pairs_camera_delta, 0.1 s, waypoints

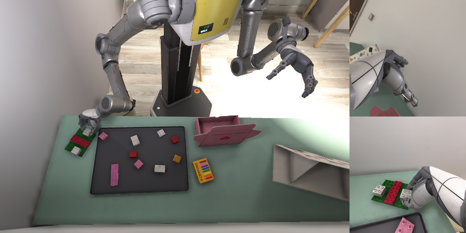R -431 73 955, -28 81 52, -90 -41 16, 13, tips 15 30 134, 17 71 135, 7 48 68, -11 47 60. L 375 -111 639, -55 81 -21, -83 -47 31, 104, tips 9 10 133, 25 -112 135, 6 -113 135, -11 -113 131. Base. Camera 943, 5 -45 -89

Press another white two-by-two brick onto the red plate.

R: position x=+0 y=+0 z=-1 rotation rx=+0.1 ry=-0.5 rz=-0.6 grip=-13 thumb thumb_x=+4 thumb_y=+35 thumb_z=-14 index index_x=+6 index_y=-34 index_z=-15 middle middle_x=+0 middle_y=-1 middle_z=+0 ring ring_x=+0 ring_y=-2 ring_z=+0 | L: position x=-1 y=+1 z=+0 rotation rx=-0.1 ry=+0.0 rz=+0.0 | base forward=+0 left=-1 turn_left=+0.0
